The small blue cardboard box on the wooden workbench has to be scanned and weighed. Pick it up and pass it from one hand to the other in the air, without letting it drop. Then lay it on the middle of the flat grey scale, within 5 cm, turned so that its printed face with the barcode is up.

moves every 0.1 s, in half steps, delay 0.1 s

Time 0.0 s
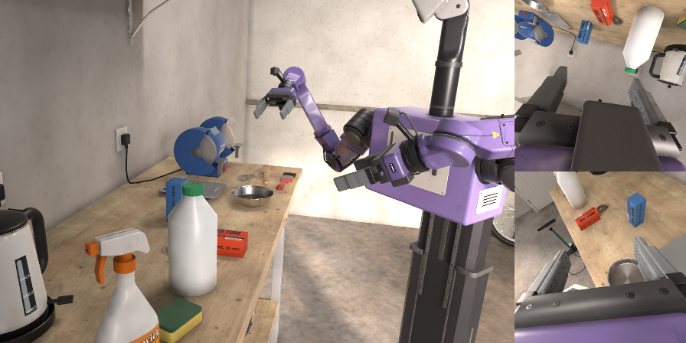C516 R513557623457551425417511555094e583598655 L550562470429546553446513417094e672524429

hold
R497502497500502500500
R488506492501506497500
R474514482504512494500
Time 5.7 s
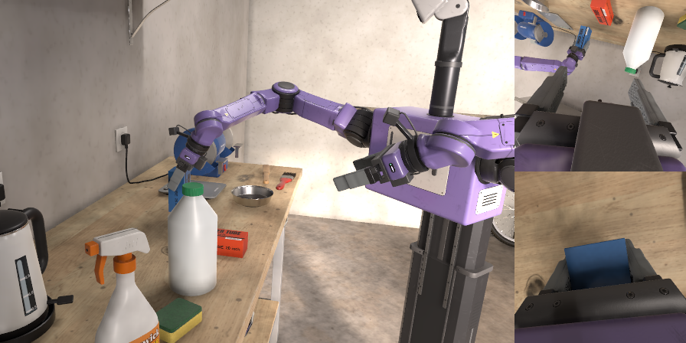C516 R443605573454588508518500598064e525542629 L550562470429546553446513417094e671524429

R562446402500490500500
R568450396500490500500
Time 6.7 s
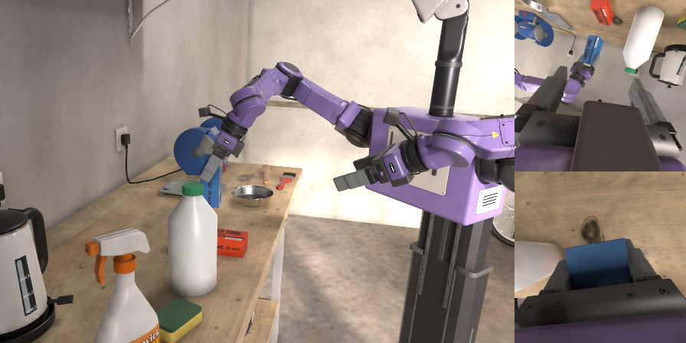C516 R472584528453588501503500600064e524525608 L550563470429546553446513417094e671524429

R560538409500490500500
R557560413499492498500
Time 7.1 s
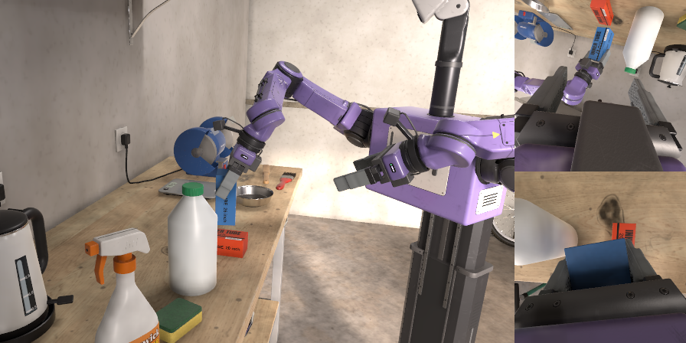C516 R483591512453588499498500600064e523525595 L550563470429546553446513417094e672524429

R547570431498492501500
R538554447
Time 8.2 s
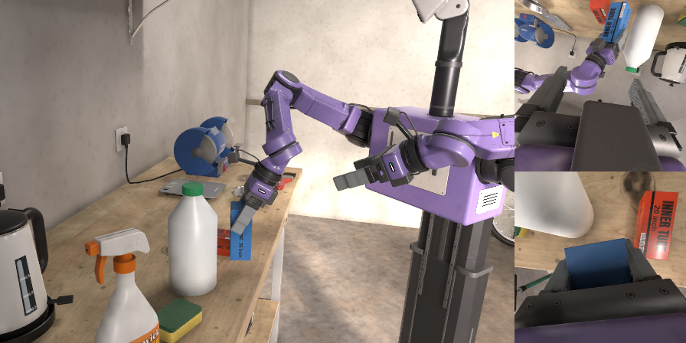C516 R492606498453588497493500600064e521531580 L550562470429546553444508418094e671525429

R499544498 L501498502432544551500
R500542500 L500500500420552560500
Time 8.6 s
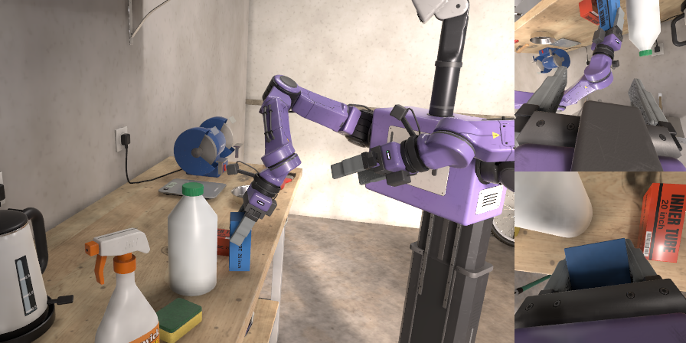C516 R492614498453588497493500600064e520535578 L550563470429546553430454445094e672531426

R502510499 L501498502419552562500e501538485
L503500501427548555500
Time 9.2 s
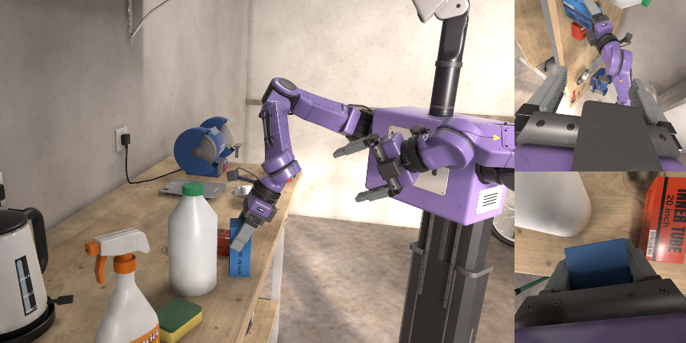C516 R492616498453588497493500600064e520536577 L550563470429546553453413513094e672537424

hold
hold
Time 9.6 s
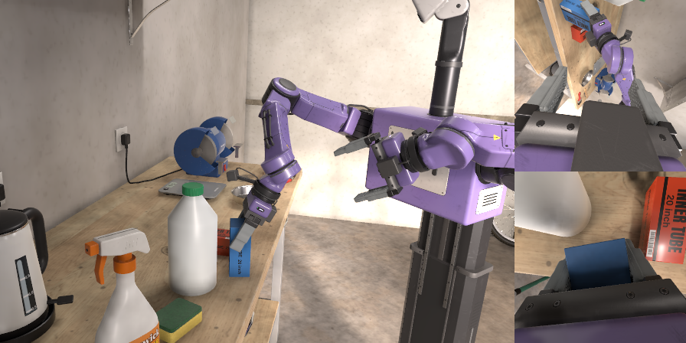C516 R492616498453588497493500600064e520536577 L550562470429546553455412516094e672537424

hold
R500500500
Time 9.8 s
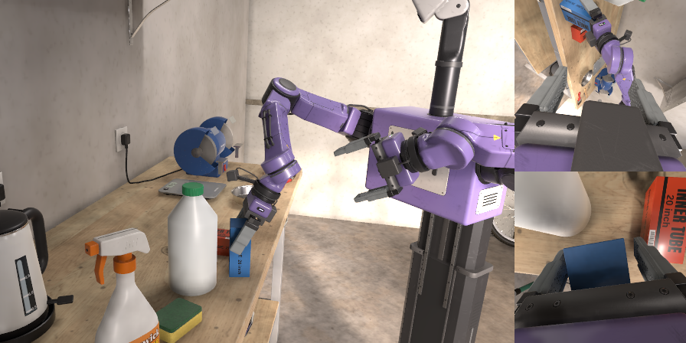C516 R492616498453588497493500600094e520536577 L550562470429546553455412515094e672537424

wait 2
R502494499
R509480501
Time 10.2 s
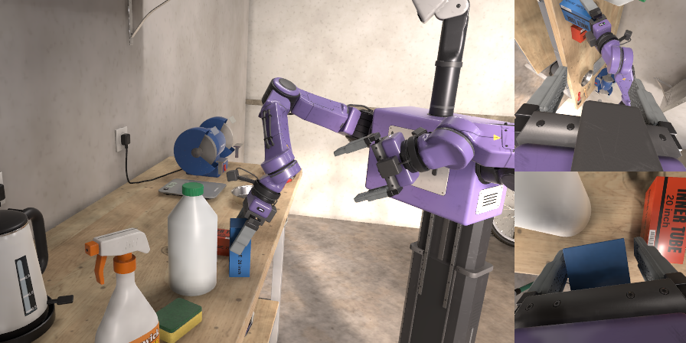C516 R492616498453588497493500600094e520536577 L550562470429546553455412515094e672537424

R518460502 L501500502
R528434507 L499502503498502501500
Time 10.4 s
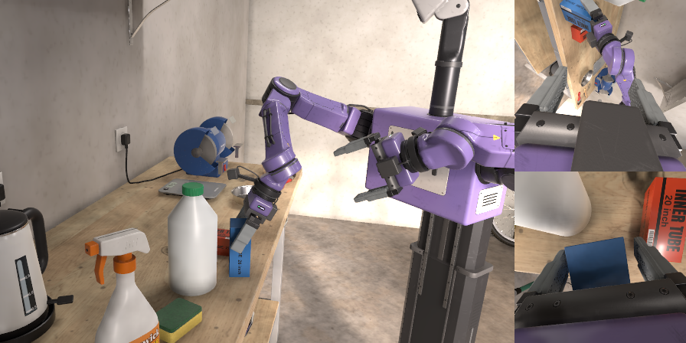C516 R493613498453588497493500600094e520534578 L550562470429546553455412515094e672537424

R532414512500498500500 L494506507496504500500
R524408525499492503500 L483512513489506498500
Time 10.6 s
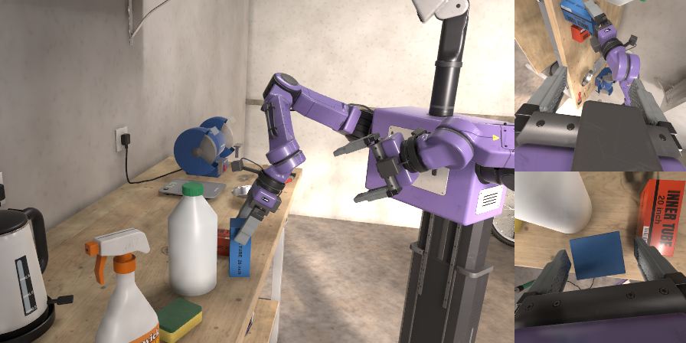C516 R495608498453588496493500600094e520532579 L550563470429546553455412516094e671537424

R510412543499486503500 L471520519480510497500
R486420565498478505500 L459528528471516496500
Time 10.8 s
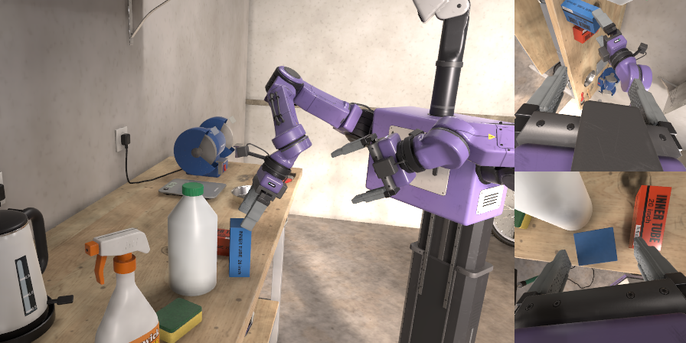C516 R498598502452588494489501599094e522526586 L548564471431550553455414522094e667534424

R467428583498470507500 L451534533466520496500
R456434593499466509500 L445536536462522495500
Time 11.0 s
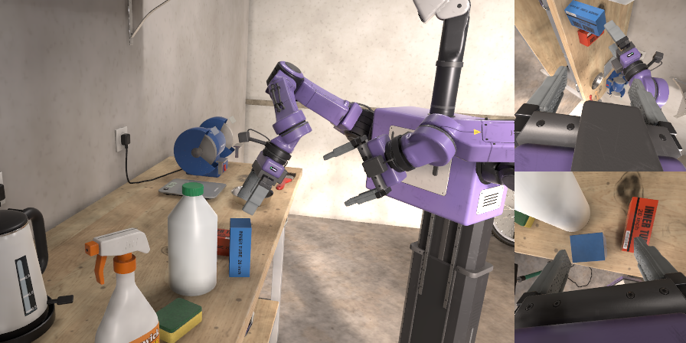C516 R496592506451587491483501598094e523525591 L545567473434555552455416531094e664532424

R452438599499466509500 L445538536462520495500
R451438597497464510500 L445538536460520496500e405460531
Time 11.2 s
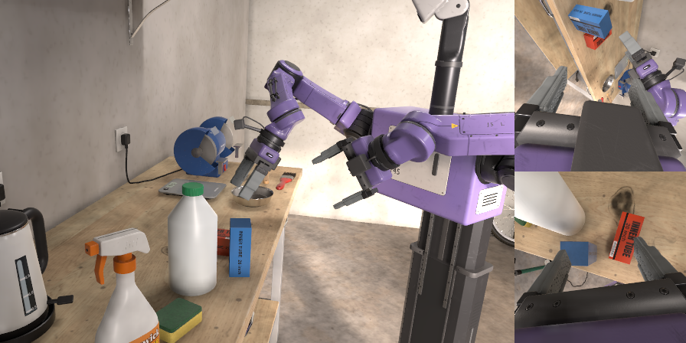C516 R492587515450585485472501596094e524524603 L540570477439562549456421543094e656528426

R451440597497464510500 L446538533462522495500e406466535
R453440597498464511500 L446538533462522495500e407470541
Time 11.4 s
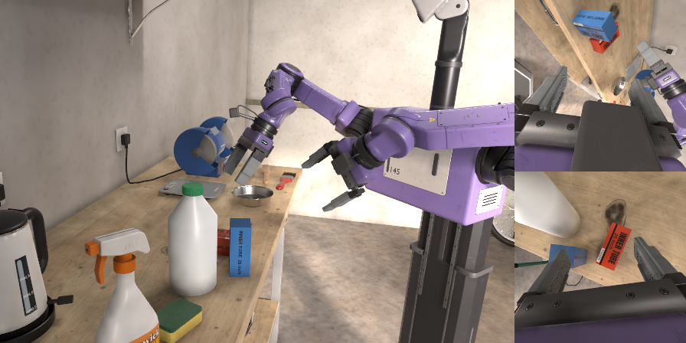C516 R487580526450583476459501591094e527528622 L534574480444570544459430558094e643522430

R453440597498466511500 L444538534462522495500e409470549
R455444591499468509500 L444538534460522496500e411474554
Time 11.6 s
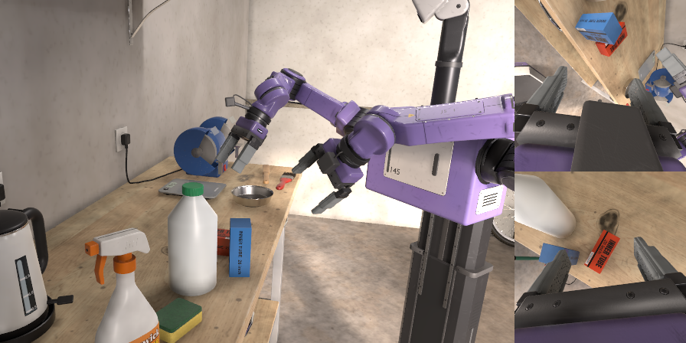C516 R482574535450581470449500586094e531534632 L529578483448576540462438569094e635520434

R461448583498470507500 L444536532460522496500e413480558
R469460565500478506500 L445536531460520496500
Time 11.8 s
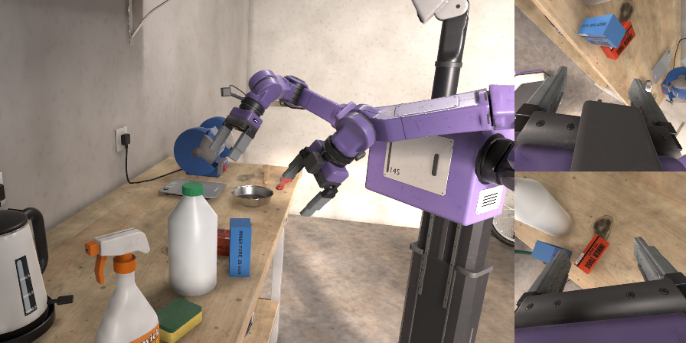C516 R479571541451580466443500582094e533537636 L525580486451580535465445576094e630518436

R478472544500484504500 L445536531462520495500
R489486523 L445536529462522495500
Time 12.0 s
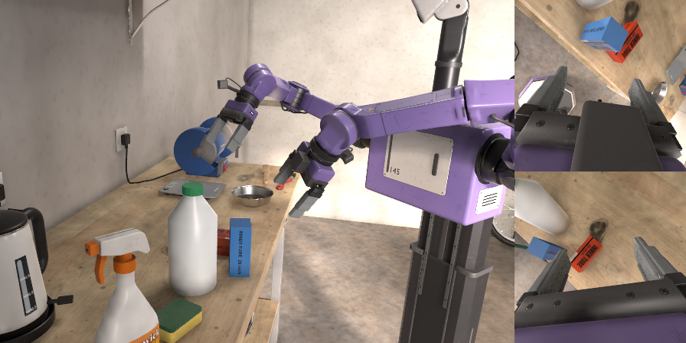C516 R477567547452579462437499578094e535542642 L520584489454585528470456585094e623517442

L445534529463522497500
R498498501 L445534529463522497500
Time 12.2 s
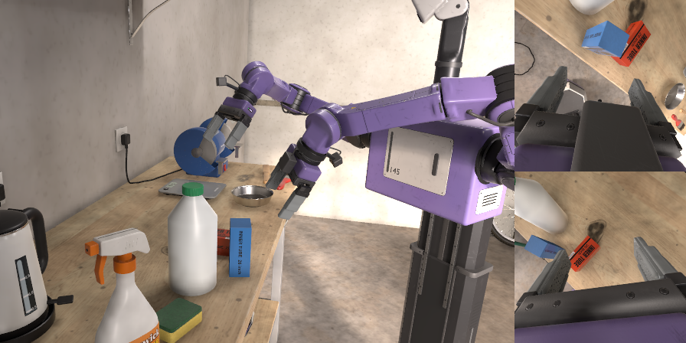C516 R476566548452579461435499576094e536544643 L515587491458588521475467591094e615517448

L445534529463520497500
L448532528464520496500
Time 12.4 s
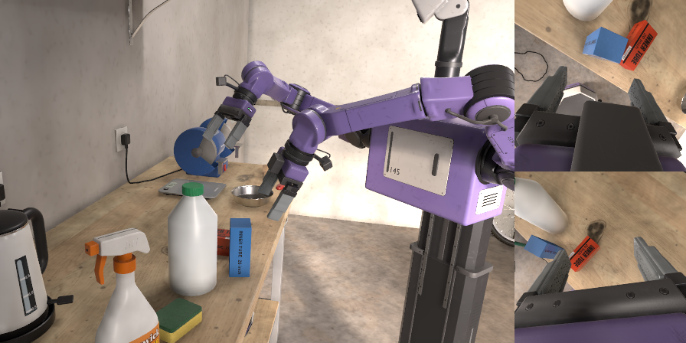C516 R476566548452579461435498576094e536544643 L508591495461591511483481597094e605518458

L453528524467518497500
L464520518473514497500e459526550
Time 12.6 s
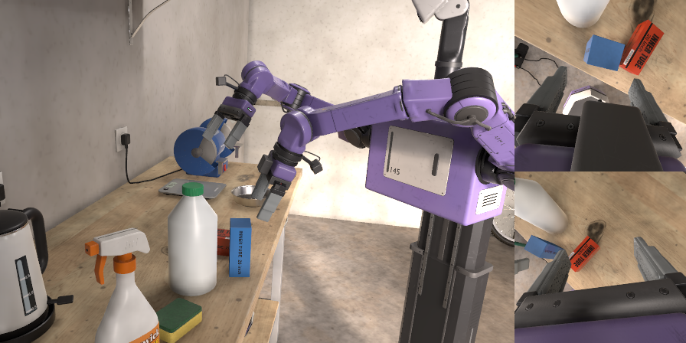C516 R476566549452579461435498576094e536544643 L504593497462593504489491599094e600520465

R502500499 L476514511482508498500
L488506507491504499500
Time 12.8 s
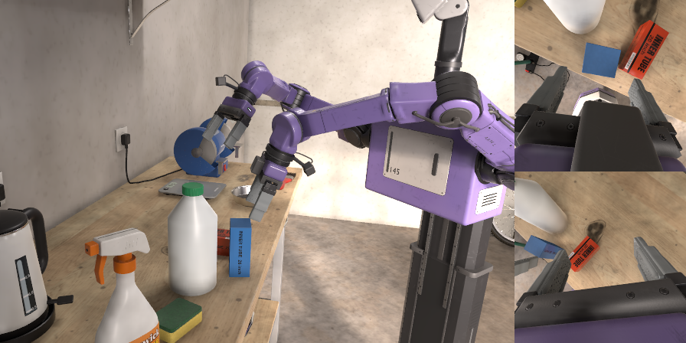C516 R476566549452579461435498576094e536544643 L502595498463593500491497600094e598522467

L496502501496502501500
L500500500
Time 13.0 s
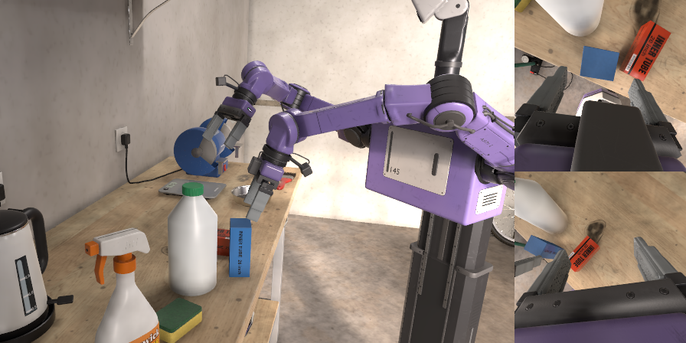C516 R476566548452579461435498576094e536544643 L501595499463593498493500600094e596523469

hold
hold
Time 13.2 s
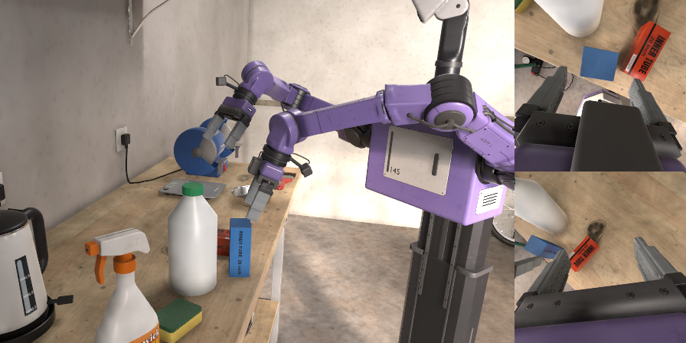C516 R476566548452579461435498576094e536544643 L501595499463593497493500600094e596523469

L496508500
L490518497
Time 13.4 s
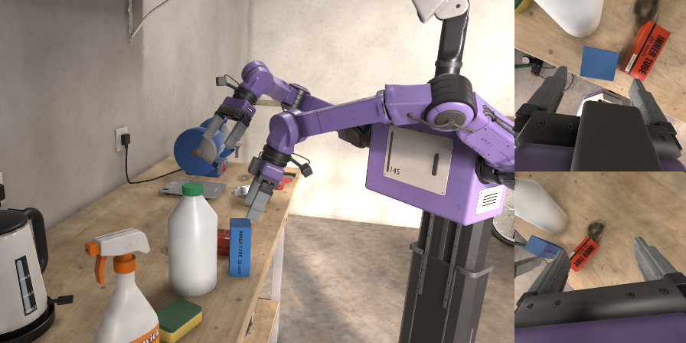C516 R476566548452579461435498576094e536544643 L500596499463593497493500600094e596523469

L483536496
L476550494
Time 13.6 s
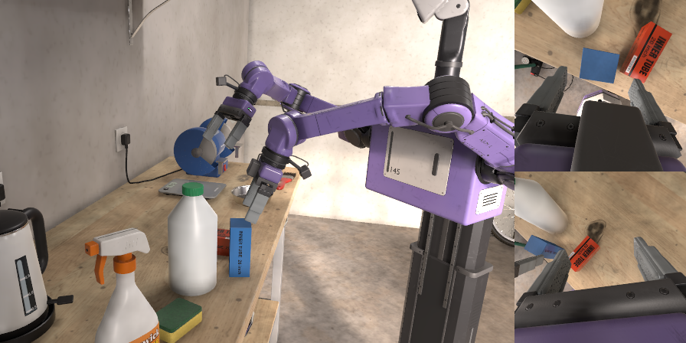C516 R476566548452579461435498576094e536544643 L500597499463593497493500600094e596524470

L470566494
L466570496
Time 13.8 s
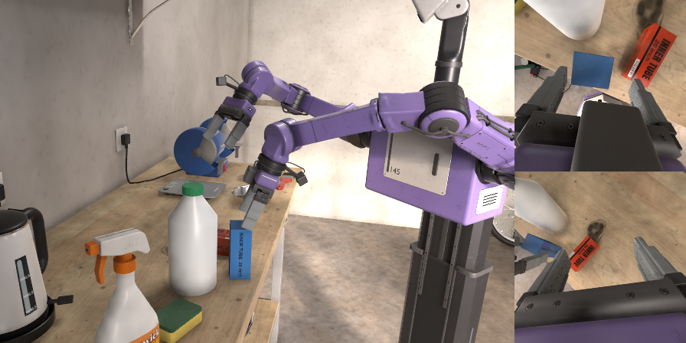C516 R476566548452579461435498576094e536544643 L497603498463593497492500600094e592529471

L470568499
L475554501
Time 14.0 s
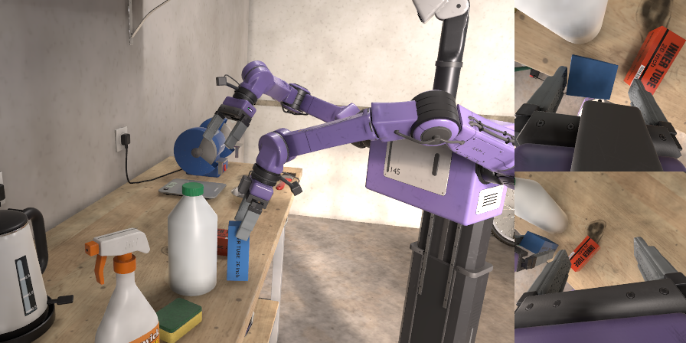C516 R476566548452579461435498576094e536544643 L494610497463593497493500600094e590534473

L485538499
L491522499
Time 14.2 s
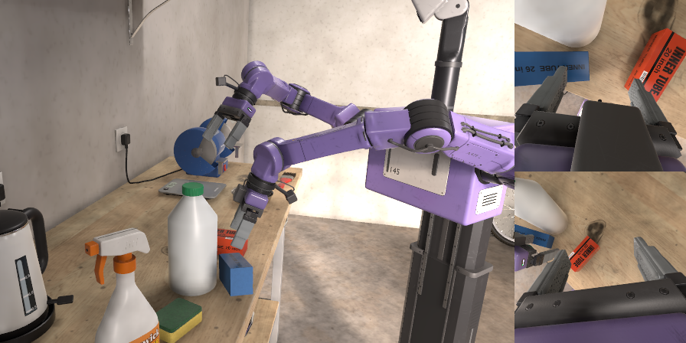C516 R476566549452579461435499576094e536544643 L492613497463593497493500600094e589536473

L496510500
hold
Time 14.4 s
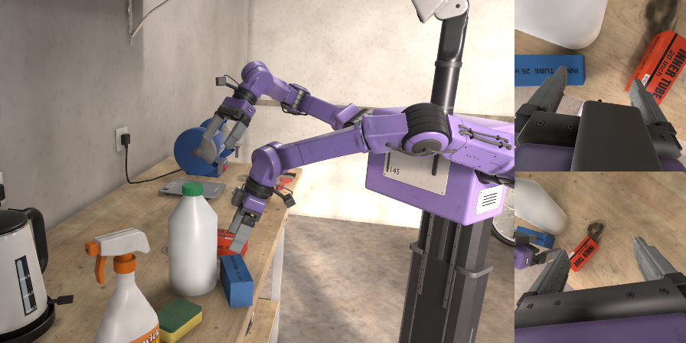C516 R476566548452579461435498576094e536544643 L491615497463593497493500600094e588538474

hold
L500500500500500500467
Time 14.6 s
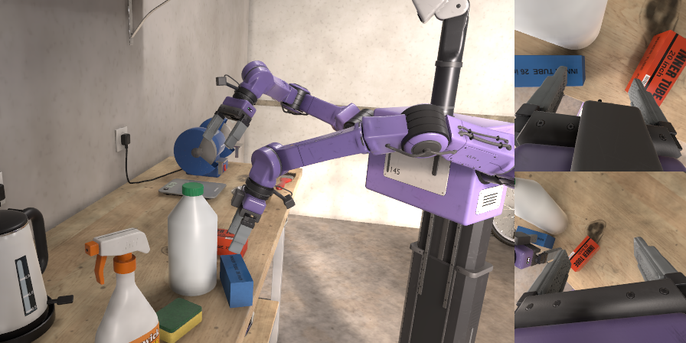C516 R476566548452579461435498576094e536544643 L491615497463593498493500600094e588538474

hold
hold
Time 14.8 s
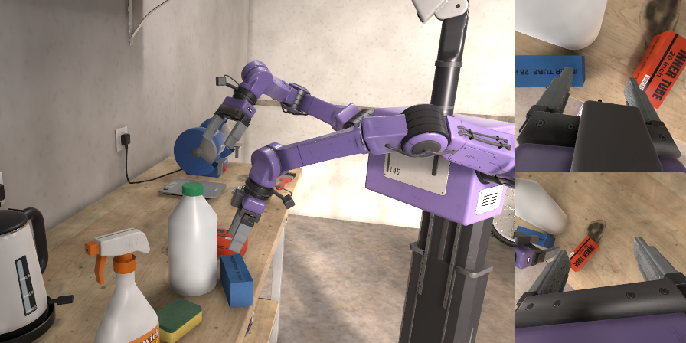C516 R476566548452579461435499576094e536544643 L491615497463593498493500600065e588538474

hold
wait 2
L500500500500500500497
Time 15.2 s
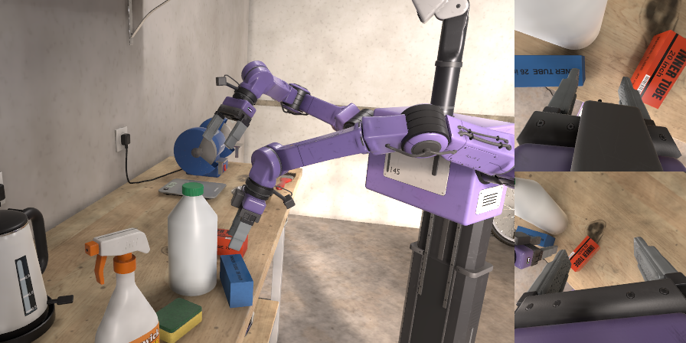C516 R476566548452579461435498576094e536544643 L491615497463593498493500600061e588538474

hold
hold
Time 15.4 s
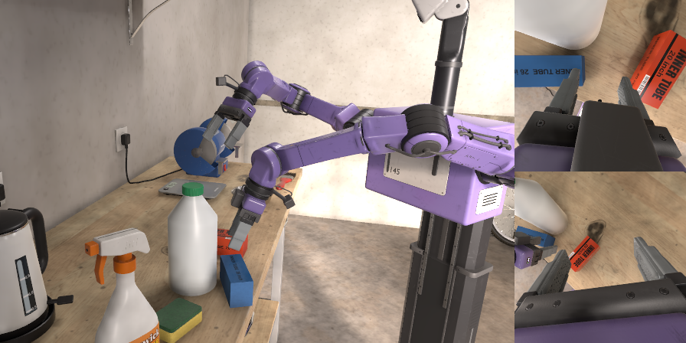C516 R476566548452579461435498576094e536544643 L491615497463593498493500600058e588538474

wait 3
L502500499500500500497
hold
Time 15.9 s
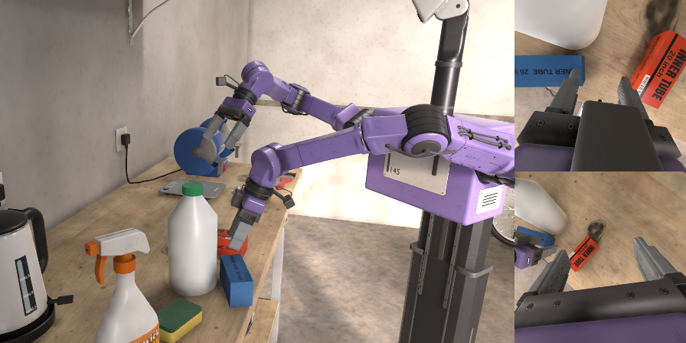C516 R476566548452579461435498576094e536544643 L491615497463593498493500600058e588539474

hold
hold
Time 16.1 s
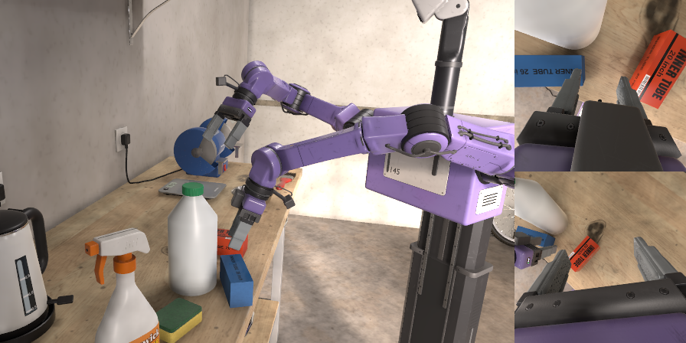C516 R476566548452579461435498576094e536544643 L491615497463593498493500600055e588538474

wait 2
L506496498500502500539
L512492493500508500500
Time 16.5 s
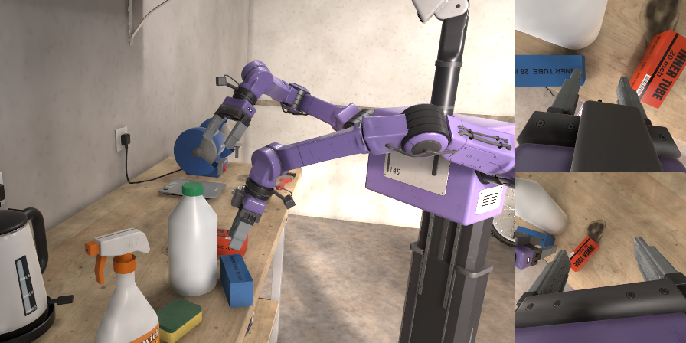C516 R476566548452579461435498576094e536544643 L491615497463593498493500600056e588538474

L526486488499516503500e519478461
L538480482499524503500
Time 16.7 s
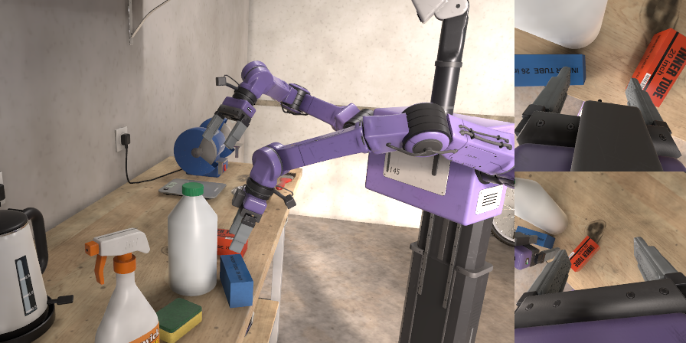C516 R476566549452579461435499576094e536544643 L492615497463593498494500600094e588537473

L553472476499532503500
L562468471499538503500
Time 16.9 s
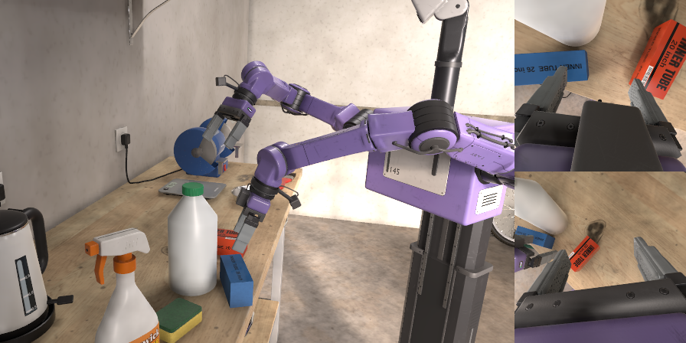C516 R476566549452579461435499576094e536544643 L495613496462592500501500600094e591535469

L559470469499542503500
L547476465498542501500
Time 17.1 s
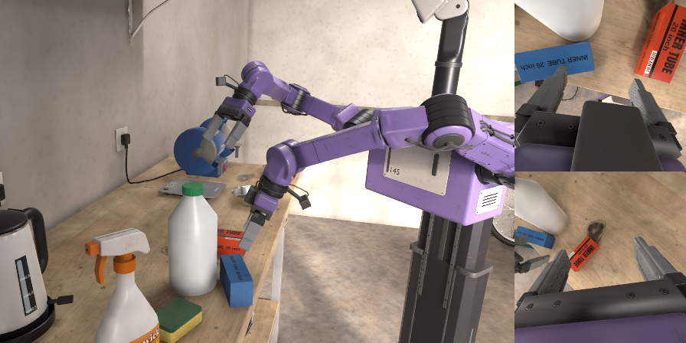C516 R476566548452579461435499576094e536544643 L500611493461592504512501599094e595531462

L528486460498542501500
L513496455498542501500
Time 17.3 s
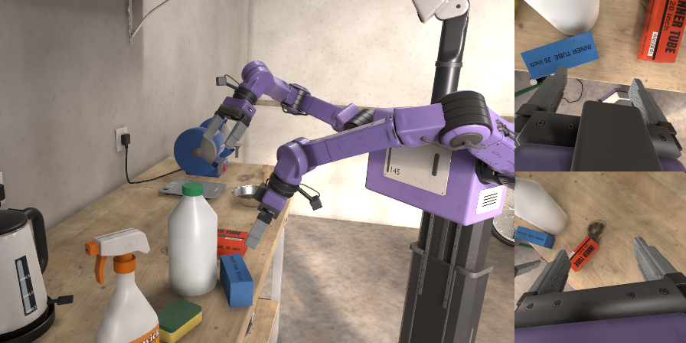C516 R476566548452579461435499576094e536544643 L506608489461592509528502596094e601530453

L498502449499544503500
L491506448499544503500
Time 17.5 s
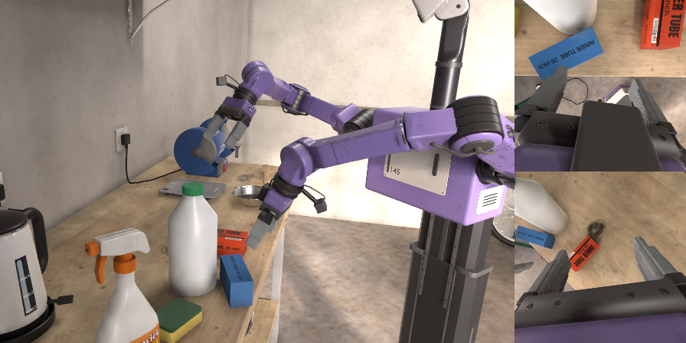C516 R476566549452579461435499576094e536544643 L507607486462592513538503593094e602532450

L488508445499542503500
L487510447499542503500e499558475
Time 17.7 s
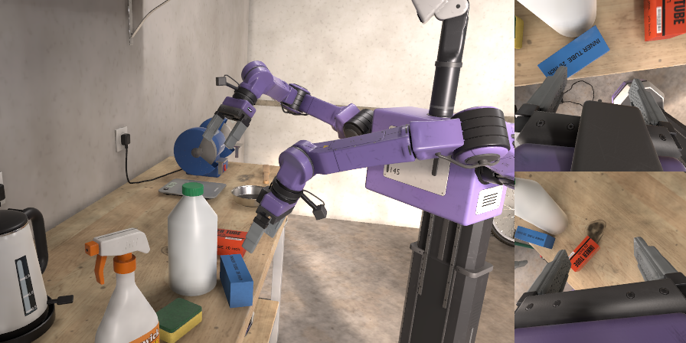C516 R476566548452579461435499576094e536544643 L506608482464591518550503587094e603536447

L486508445499542503500e497556482
L487508447497544503500e492554490
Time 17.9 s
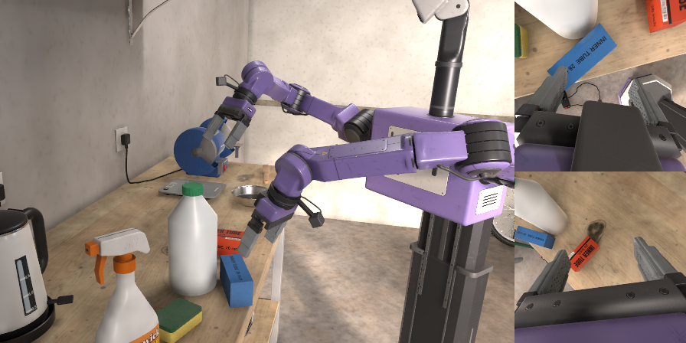C516 R476566548452579461435498576094e536544643 L505609477466591522561504579094e603541444

L488508445497542503500
L489510447497542503500
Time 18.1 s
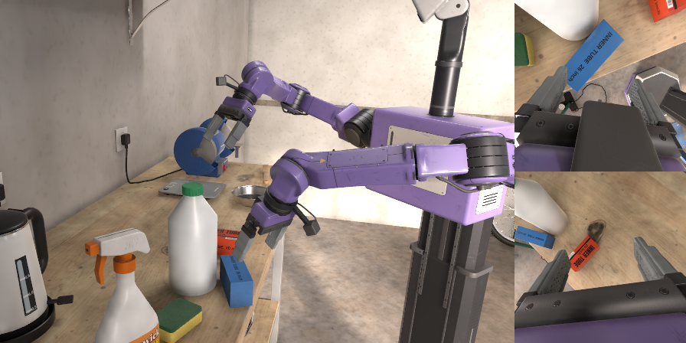C516 R476566548452579461435498576094e536544643 L503609471469591527573505568094e602548443

L488508451499538503500
L491508459499534503500
